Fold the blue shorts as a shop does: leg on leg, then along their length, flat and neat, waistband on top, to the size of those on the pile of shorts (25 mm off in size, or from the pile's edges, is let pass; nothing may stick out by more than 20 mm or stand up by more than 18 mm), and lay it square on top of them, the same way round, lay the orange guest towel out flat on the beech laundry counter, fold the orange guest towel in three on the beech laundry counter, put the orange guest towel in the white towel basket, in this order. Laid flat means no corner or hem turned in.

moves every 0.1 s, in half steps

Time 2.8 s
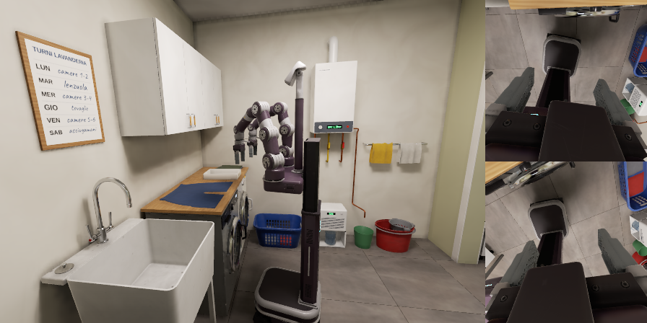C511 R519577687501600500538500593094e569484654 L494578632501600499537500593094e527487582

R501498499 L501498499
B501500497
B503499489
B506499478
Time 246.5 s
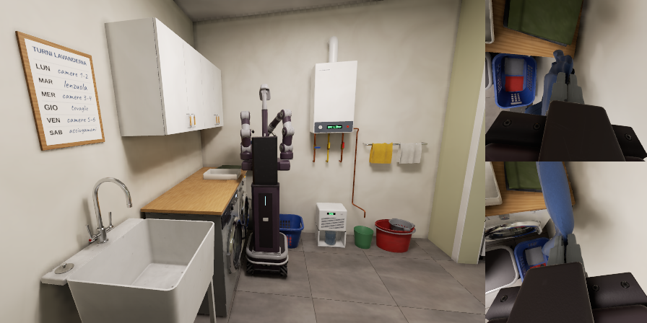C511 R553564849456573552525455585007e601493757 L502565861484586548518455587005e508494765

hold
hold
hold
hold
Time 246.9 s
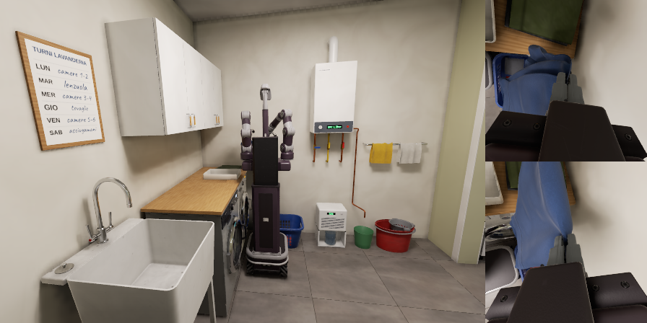C511 R553563848456573552525455585007e601493758 L502564860484586548518455587005e508494766

hold
hold
hold
hold
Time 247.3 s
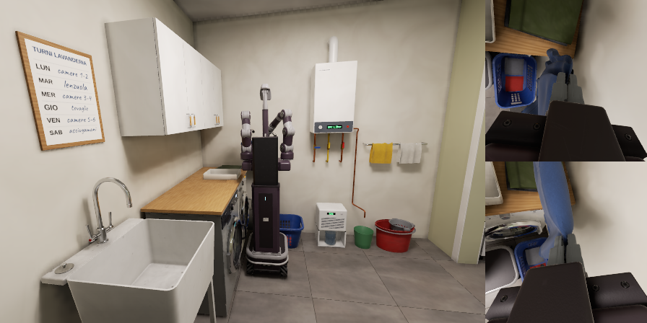C511 R553563848456573552525455585007e601493758 L502564860484586548518454587005e508494766

hold
R500500500 L500500500
hold
hold
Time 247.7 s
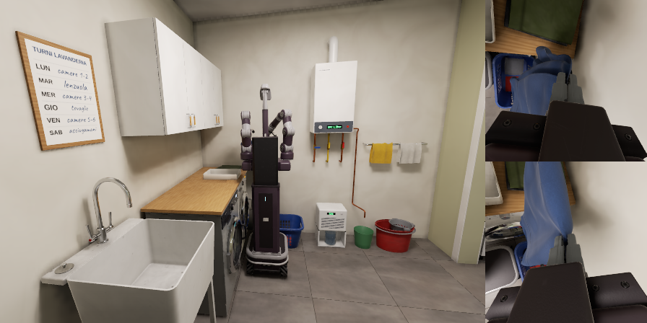C511 R553564848456573552525455585007e600494758 L502565860484586548518455587005e508494766

hold
hold
hold
hold
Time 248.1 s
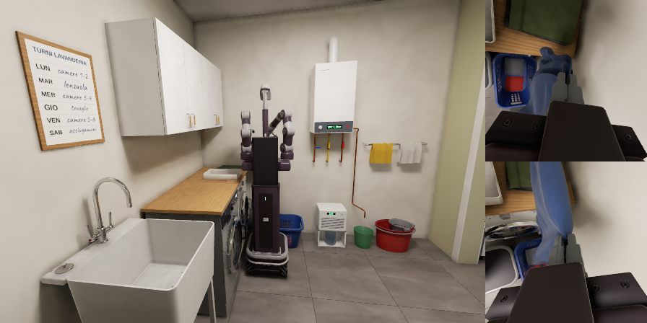C511 R553564848456573552525455585007e600494758 L502565860484586548518455587005e508494766

hold
hold
hold
hold
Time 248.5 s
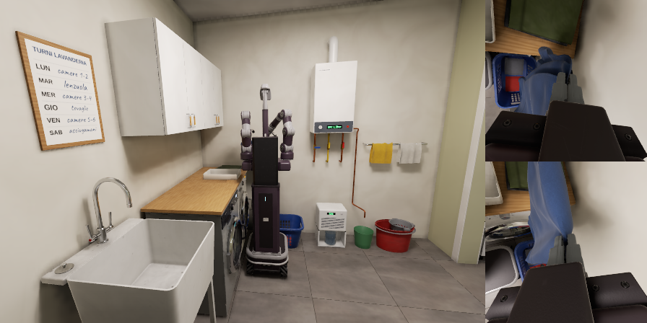C511 R553564848456573552525455585007e600494758 L502565860484586548518455587005e508494766

hold
hold
hold
hold
